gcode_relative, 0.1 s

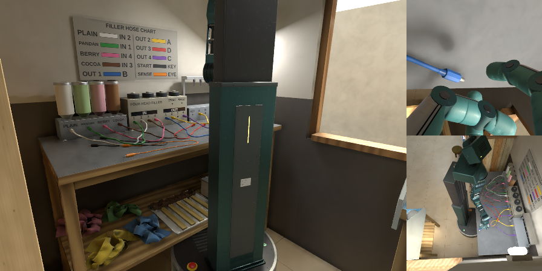R 223 -196 71, 8 -42 -90, 15 -89 43, 35, tips 0 29 106, 21 12 152, -21 12 153. Base. Camera -889 458 298, 90 -35 -25, -36 -93 1

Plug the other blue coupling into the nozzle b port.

G91 G1 X-10.7 Y-2.5 Z-2.9 A0.1 B0.1 C-3.1 S34.5
